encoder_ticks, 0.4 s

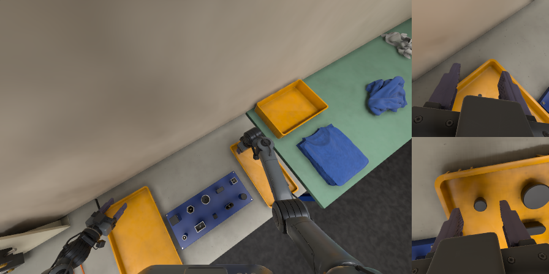R joints 16 5 -8 59 -26 -73 0, 494 -222 54, 0 0 -100, 51 -86 0, 57. L joints -66 64 -14 108 30 9 44, 194 405 170, 75 -25 -62, -31 -95 0, 59. Torso joints 664. Base. Head 0 69. Camera 216 0 971, 36 0 -93, 0 -100 0
2235,2109,1962,2714,1755,1221,2045,57,1292,2776,1884,3275,2388,2152,2543,59,664,0,0,2048,2048,2831

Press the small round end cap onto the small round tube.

2255,2115,1924,2644,1790,1280,2036,36,1291,2777,1884,3275,2388,2152,2543,59,664,0,0,2048,2047,2831
